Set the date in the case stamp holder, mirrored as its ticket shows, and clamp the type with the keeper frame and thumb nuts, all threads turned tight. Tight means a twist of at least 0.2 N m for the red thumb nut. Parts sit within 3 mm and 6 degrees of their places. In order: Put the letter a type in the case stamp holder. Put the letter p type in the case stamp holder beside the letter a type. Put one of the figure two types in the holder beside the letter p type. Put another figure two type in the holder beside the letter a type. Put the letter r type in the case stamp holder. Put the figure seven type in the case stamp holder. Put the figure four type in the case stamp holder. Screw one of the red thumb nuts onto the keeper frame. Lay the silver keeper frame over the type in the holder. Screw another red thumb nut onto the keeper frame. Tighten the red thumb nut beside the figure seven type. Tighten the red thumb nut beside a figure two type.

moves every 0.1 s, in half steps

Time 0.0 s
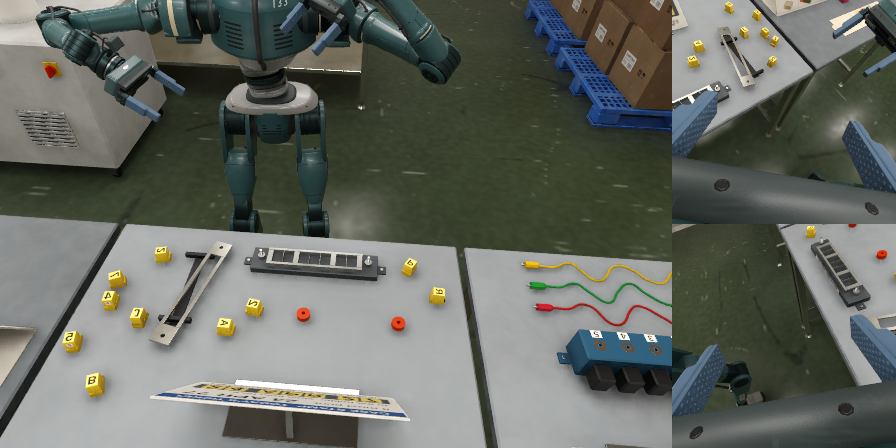C545 R407632481583552480477500403110e318617552 L482599493435558451438495578110e569622521

hold
B502502500
B508506500
B517513500
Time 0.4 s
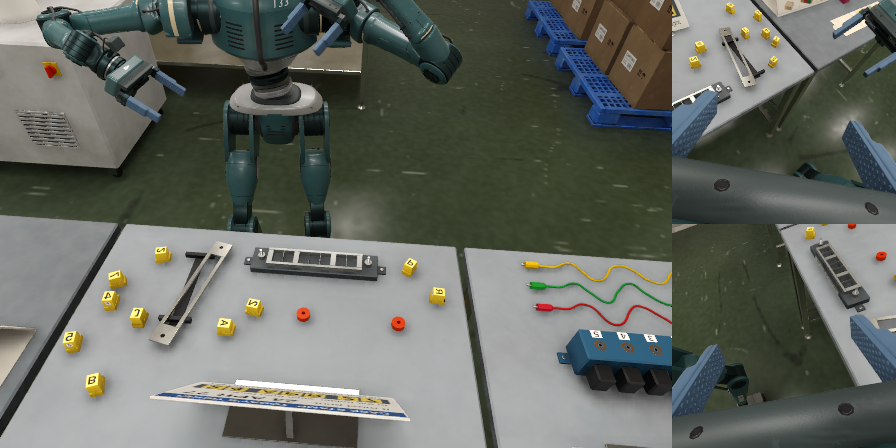C545 R408632480583551480477500403110e319617551 L483599492435558451438495578110e570622520

B525520499
B532525499
B538529499
B544533499
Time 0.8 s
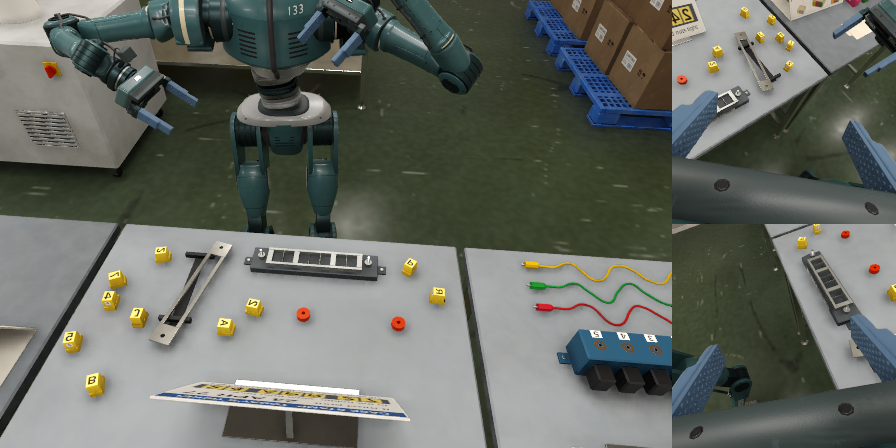C545 R419632466583551480477500403110e329617539 L494599478435558451438495578110e580622508

B547536499
B547537499
B547537499
B545535499
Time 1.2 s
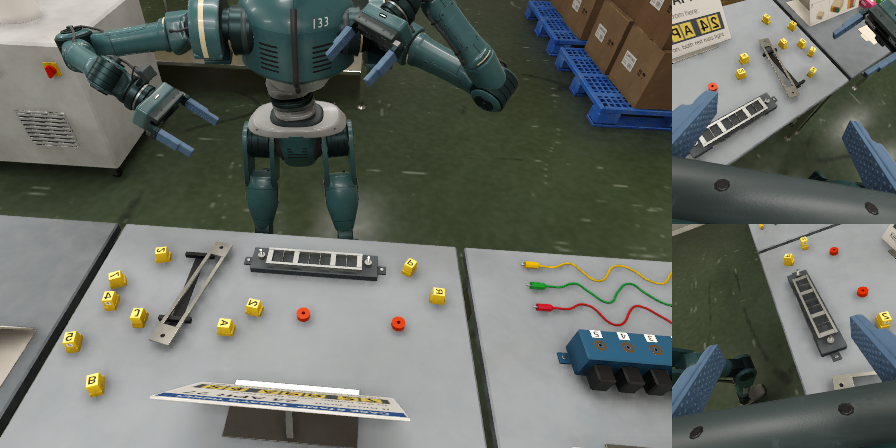C545 R435632447583552480476500403110e344617521 L510599458435558452438495578110e595622488

B541532499
B536528499
B530523499
B523518499
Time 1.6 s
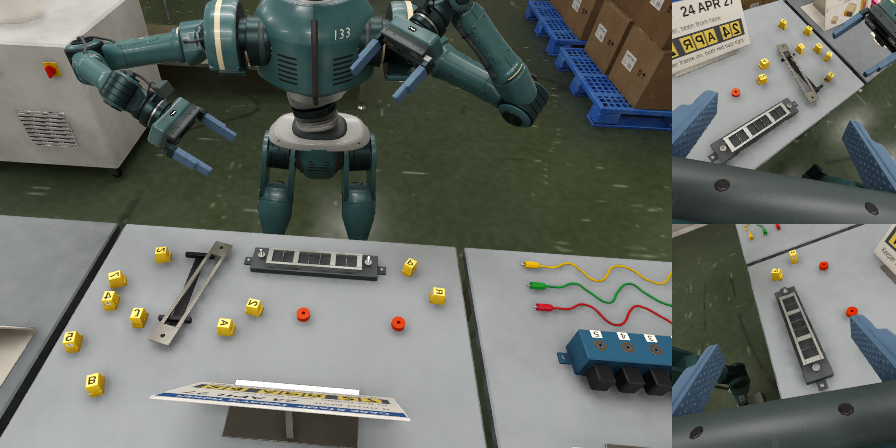C545 R447632433583552480476500403110e356617506 L521599444434558452438495578110e607622473

B514511499
B506505500
hold
hold
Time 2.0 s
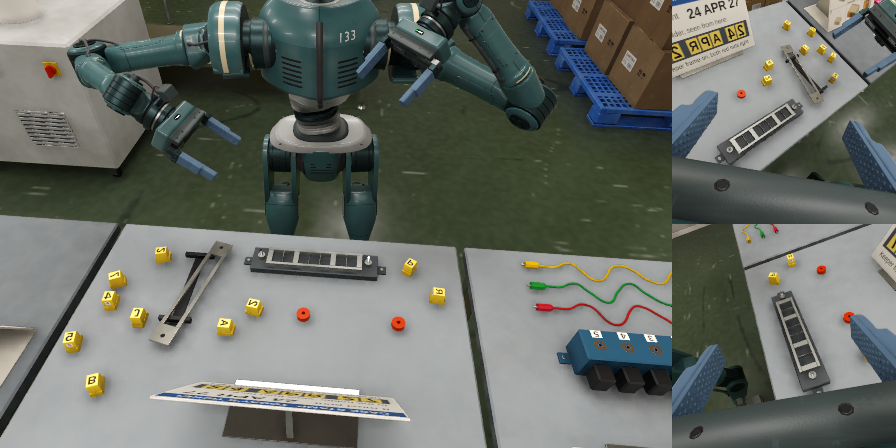C545 R448632431583552479476500403110e360617502 L523599441434558452438495579110e610622469

hold
hold
R501510491501498502460
R499518481501492504460
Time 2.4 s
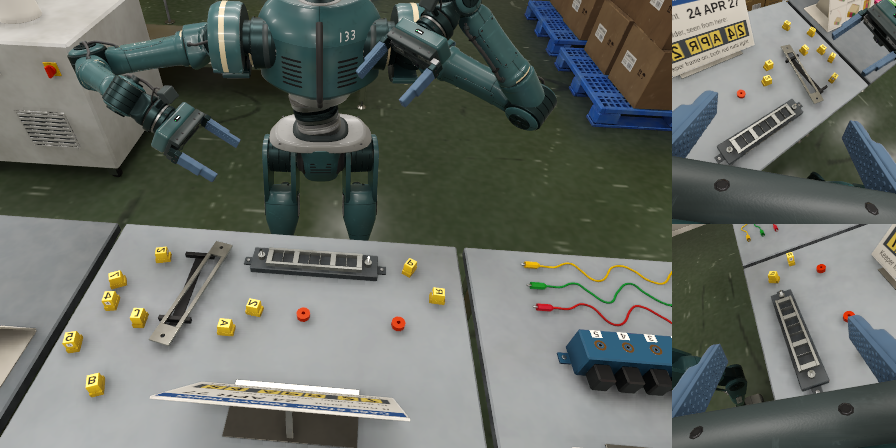C545 R448633430583552481477500403102e360618501 L523599442434558452438495579110e610622469

R498526473501484508460
R498530468501474514460
R499534466501468519460
R500536463502468521462
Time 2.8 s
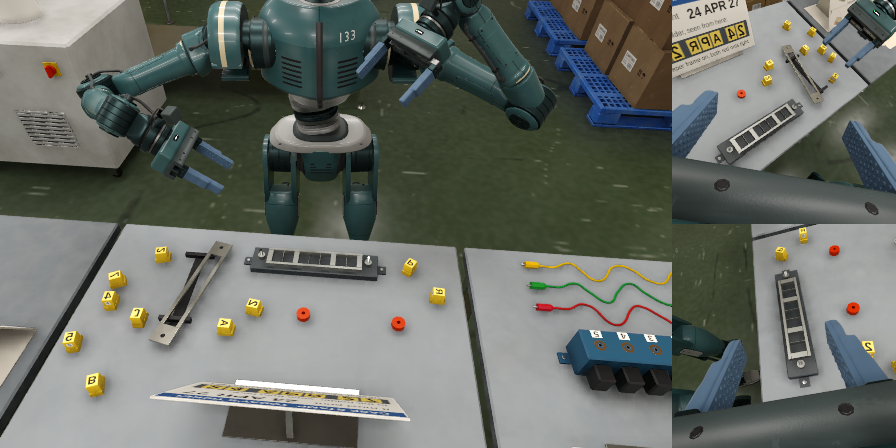C545 R448639424580559494493500400070e366630487 L523599441434558452438495578110e610622469

R500536463500468522500
R499536464497466520500
R499536464497466520500
R499536466497468520500
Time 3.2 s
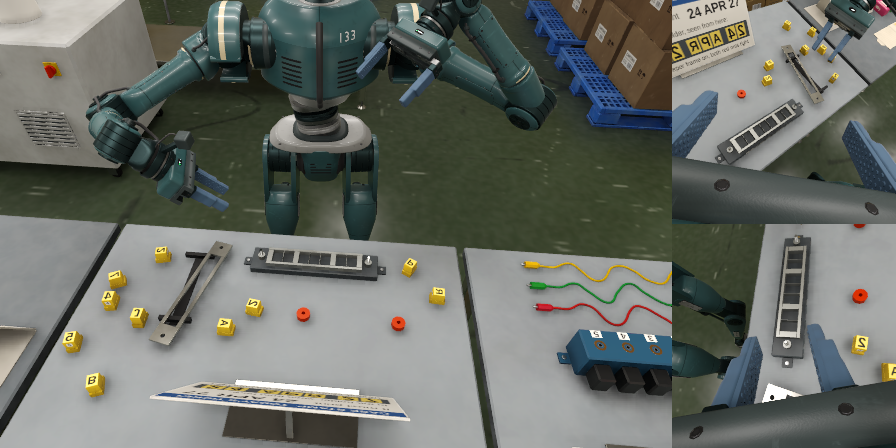C545 R448646416570570512517500401041e376634471 L523599441434558452438495578110e610622469

R499536466495468519500
R499536464492468518500
R499536464492468518500
R499536464490468519500e540480454
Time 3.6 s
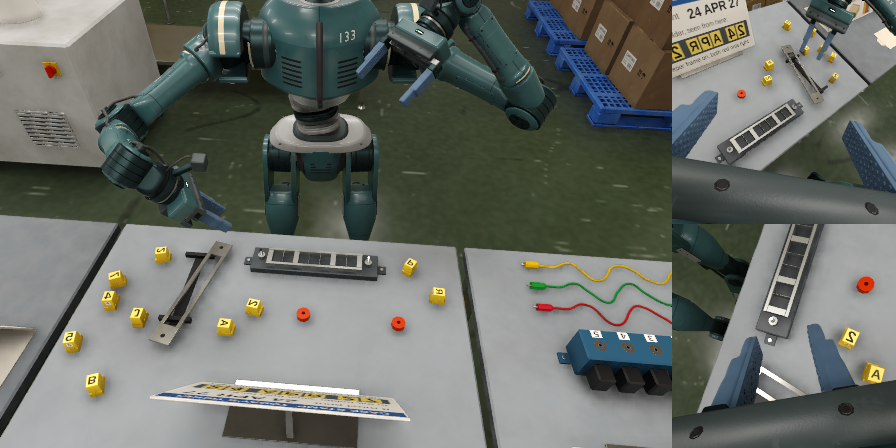C545 R448654409556580524540500408041e386634460 L523599441434558452438495578110e610622469

R499538464490466519500e537470457
R499536464490466517500e536466460
R499536464487466516500e535470464
R499536464487466516500e539478467
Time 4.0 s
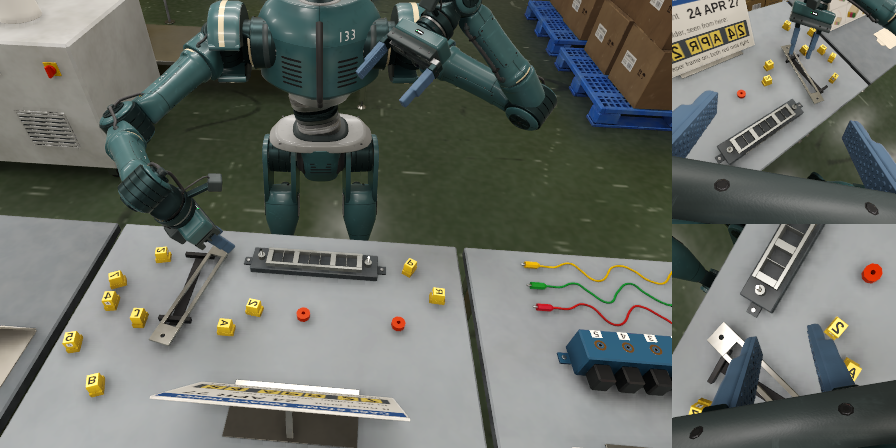C545 R448662401536588530563500423041e394628452 L523599441434558452438495578110e610622469

R499536464485468517500
R499536464484468515500
R499536464484468513500
R500538463484466513500
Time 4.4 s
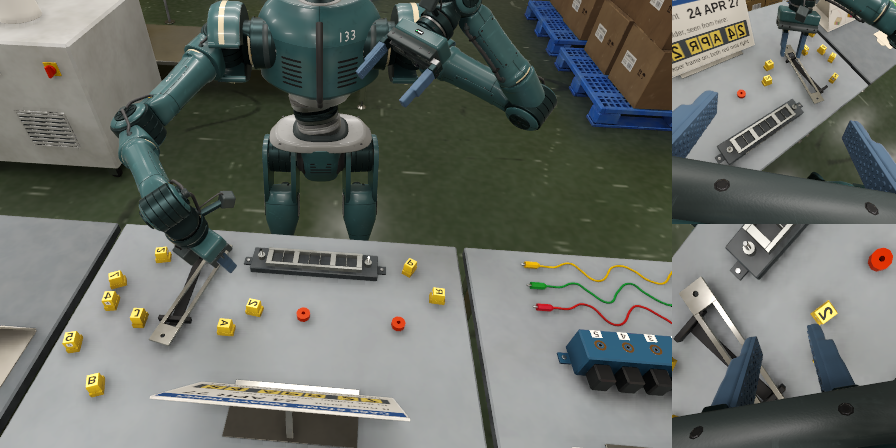C545 R447670393520594527580500440041e402626446 L523599441434558452438495578110e610622469

R500538463483466511500
R499536464482466509500
R499536464482468509500
R499536464481466507500
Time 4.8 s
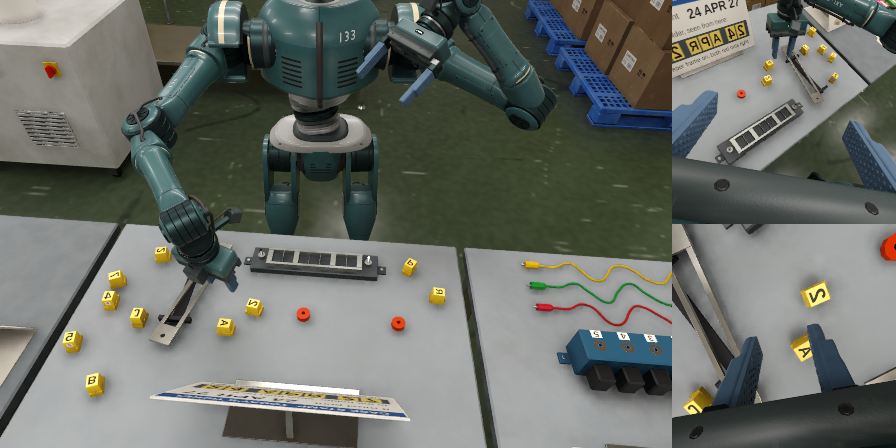C545 R447678386508598518592500461041e409625443 L523599441434558452438495578110e610622469

R499536464481466507500
R499538466481468506500
R501538470480468504500
R500538474482470503500
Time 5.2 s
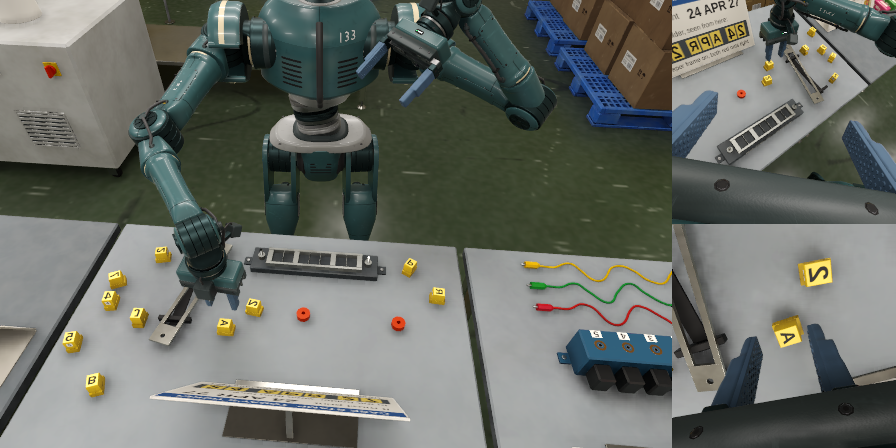C545 R447685379501600506599500484041e412627442 L523599441434558452438495578110e610622469

R499528481486478501500
R500518489490486502500
R499508496
hold
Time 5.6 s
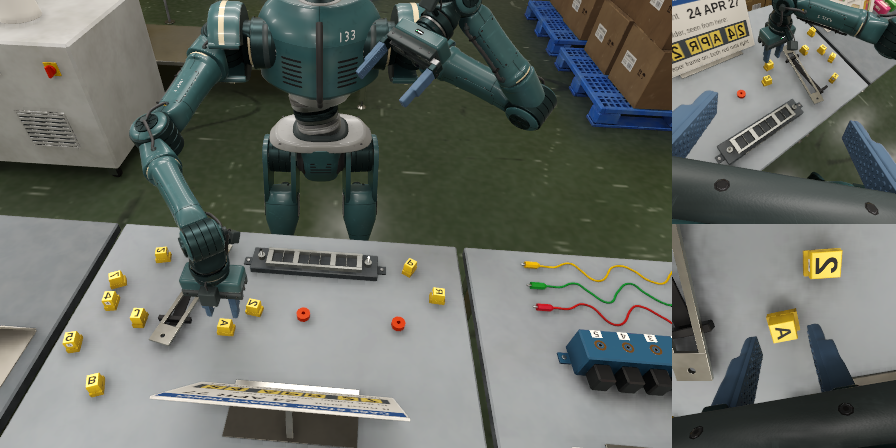C545 R447689377500600500600500492041e411629443 L523599441434558452438495578110e610622469

R500500500
R502500499
hold
R500502500
R499510496
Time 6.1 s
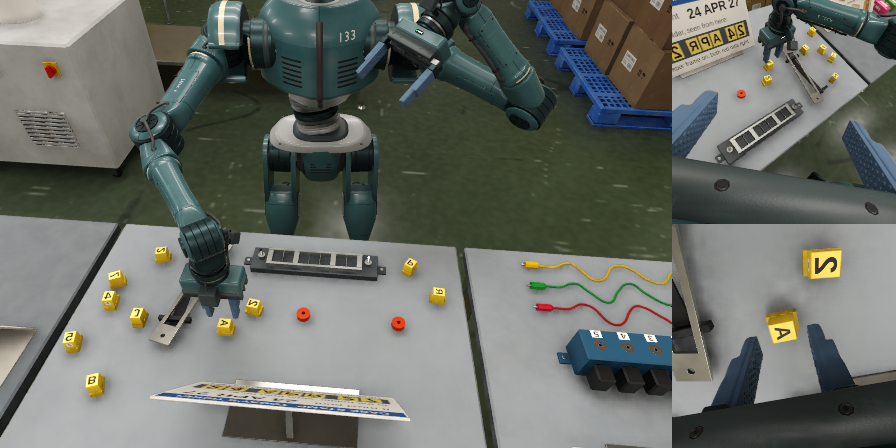C545 R447689377500600500600500492041e411629443 L523599441434558452438495578110e610622469

R498522494
R498536494
R499546496500502500500
R499542498
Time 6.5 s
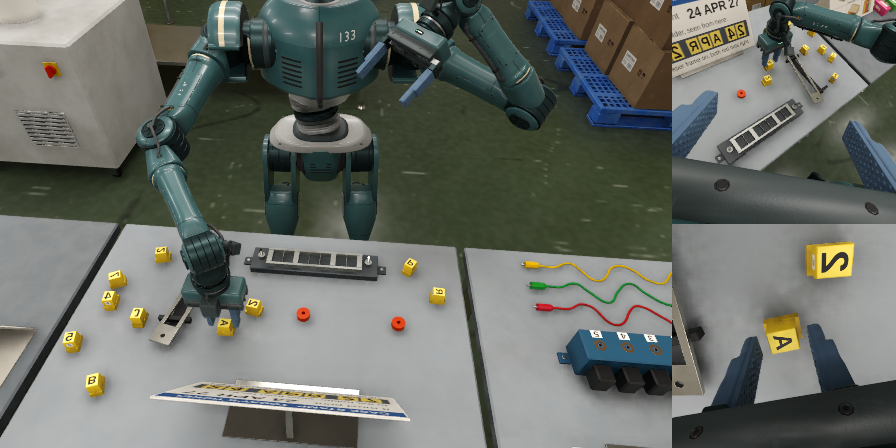C545 R447696376500600500600500492041e414631443 L523599441434558452438495578110e610622469

R500530500
R499514498
hold
R500500500
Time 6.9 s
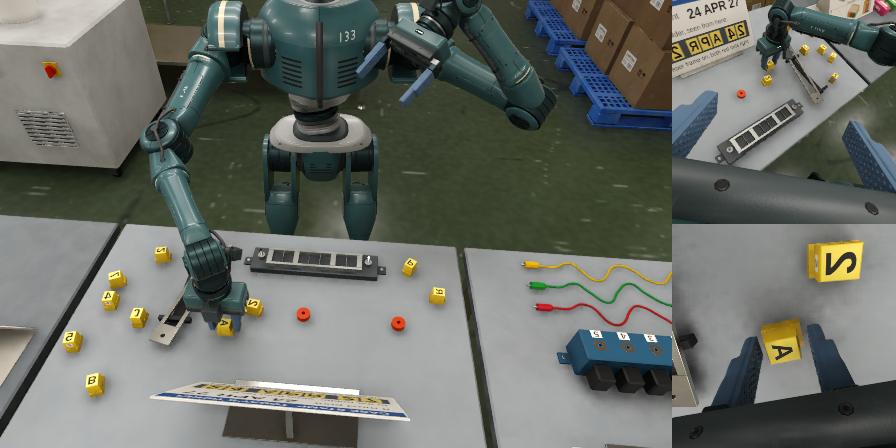C545 R447700376500600500600500491041e415633443 L523599441434558452438495578110e610622469

R500500500500500500460
hold
R500500500
hold
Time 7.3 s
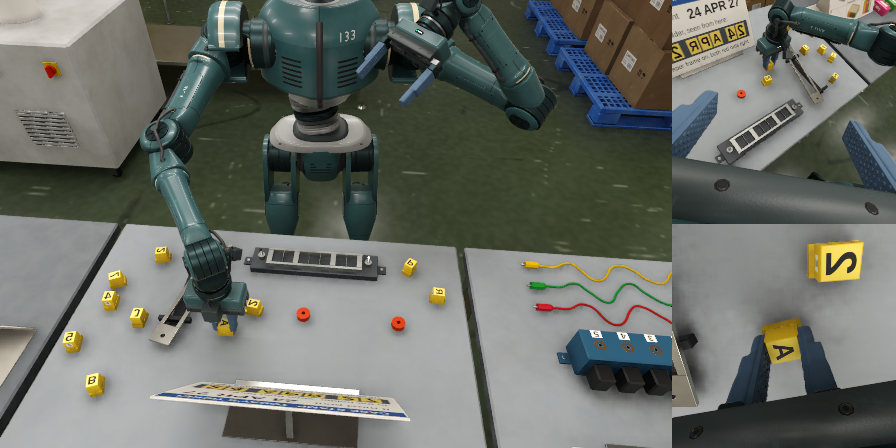C545 R447700376500600500600500491025e415633443 L523599441434558452438495578110e610622469

hold
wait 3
R500484500
R500468500500502500500
R503448503500510500500
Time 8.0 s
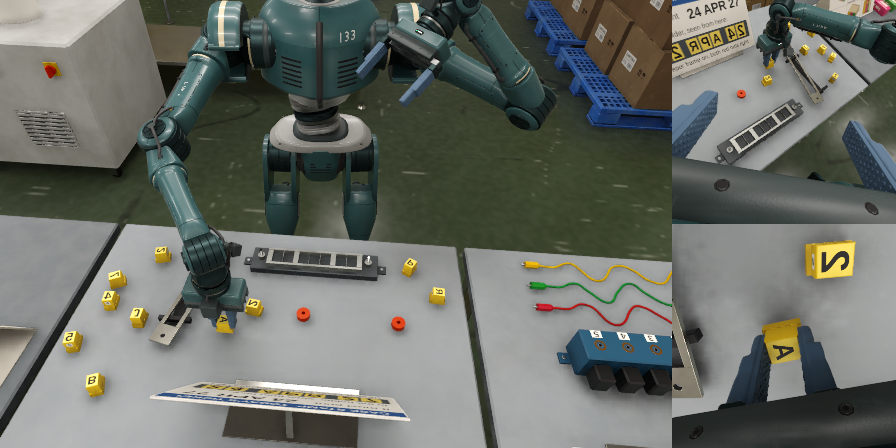C545 R447695376500600500600500490025e414631443 L523599441434558452438495578110e610622469

R505440507500520500500
R512438514500530500500
R517446521500538500500
R525458531502540499500
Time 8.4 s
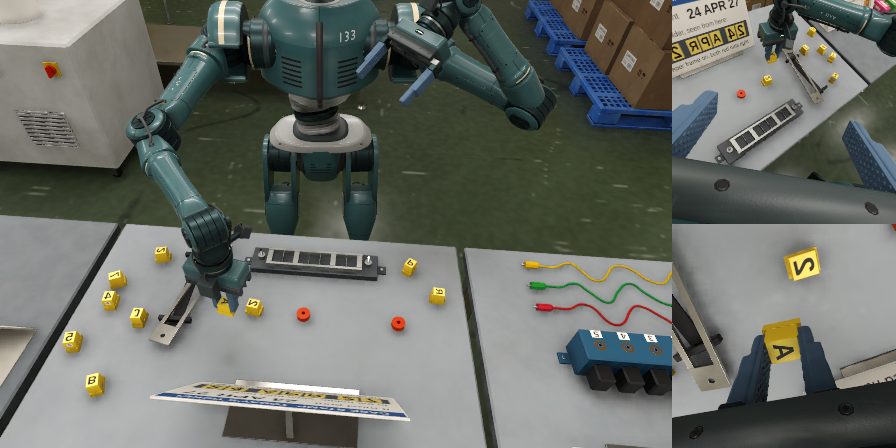C545 R450683379500600500595500468025e410627443 L523599441434558452438495579110e610622469

R530468538502538499500
R536478542500538500500
R537484545500540500500
R538492547502540499500
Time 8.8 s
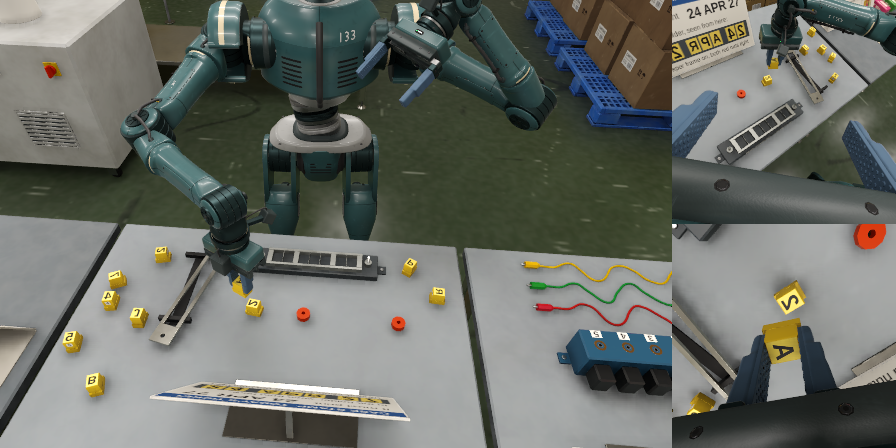C545 R457679388500600500582500443025e407627444 L523599441434558452438495579110e610622469

R537496545502540499500
R540500546500540500500
R540500546500540500500e504522505
R540500546502540499500e506522504
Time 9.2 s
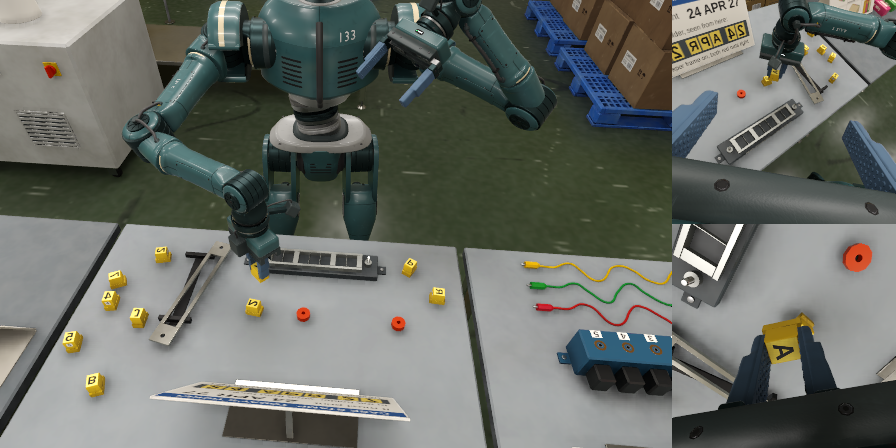C545 R465679398500600500563500422025e407630445 L523599441434558452438495579110e610622469

R540502546502540499500
R540500546500540500500
R539500549500540500500
R538498547500540500500
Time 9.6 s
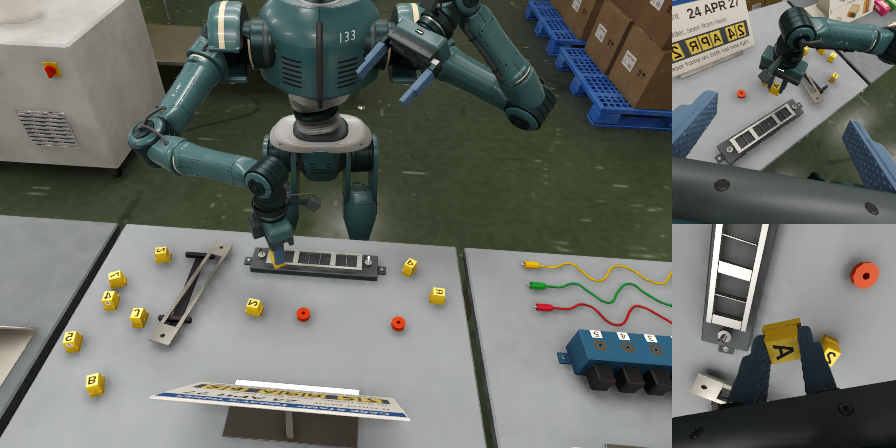C545 R473679407500600500538500408025e408633446 L523599441434558452438495578110e610622469

R540500546502540499500
R539502545502540499500
R537506545500540500500
R534514542500538500500
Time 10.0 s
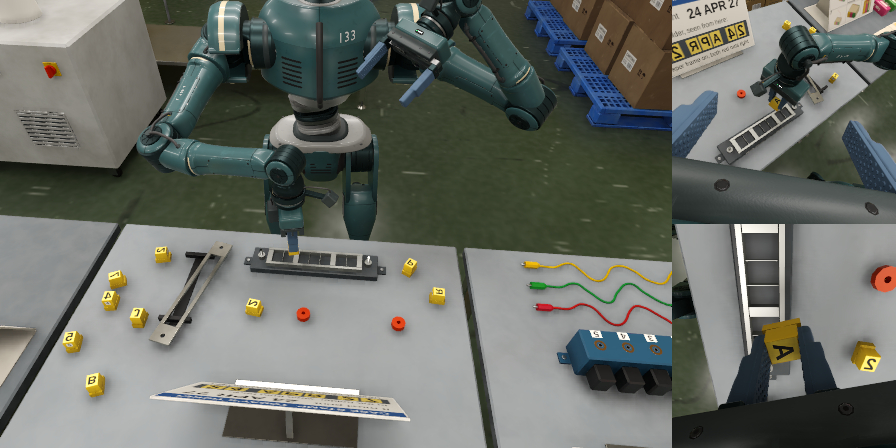C545 R481680417501600500511500401025e412637445 L523599441434558452438495579110e610622469

R530522538500536500500
R520522524500528500500
R512518514502518499500
R504510505
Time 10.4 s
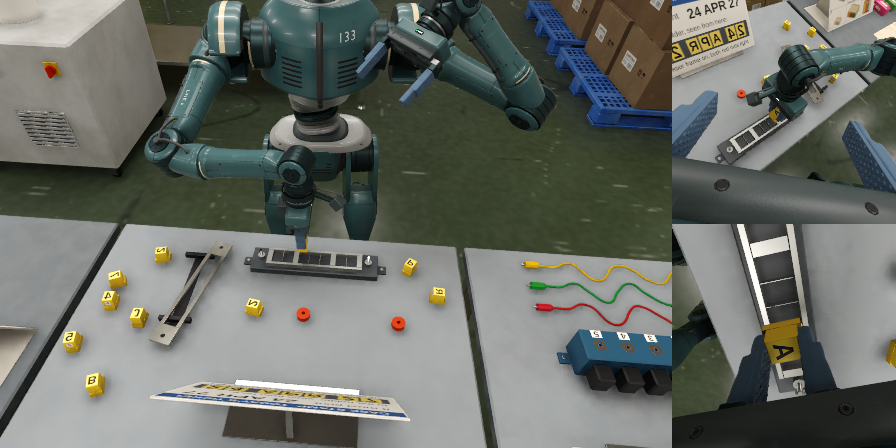C545 R485684421501600500493500400025e414641446 L523599441434558452438495579110e610622469

hold
hold
R501512497499502503500
R503524497499504503500
R504536499
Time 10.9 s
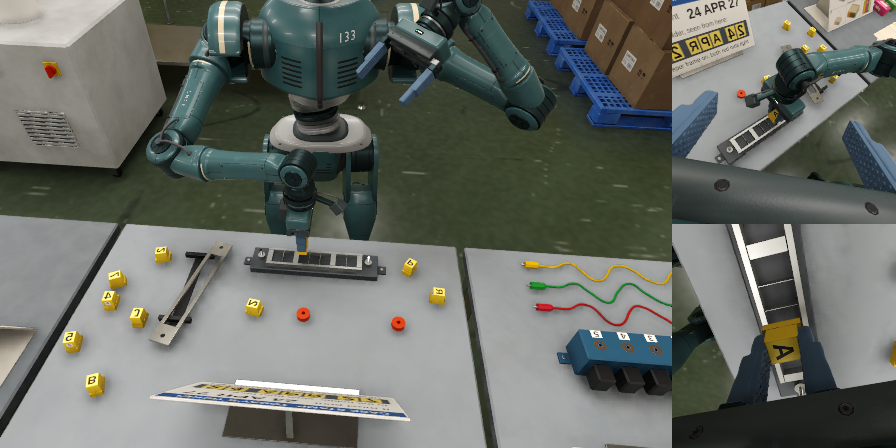C545 R485686421500600500491500400025e415642447 L523599441434558452438495578110e610622469

R501538497
R500534500
R500524500
R500518500
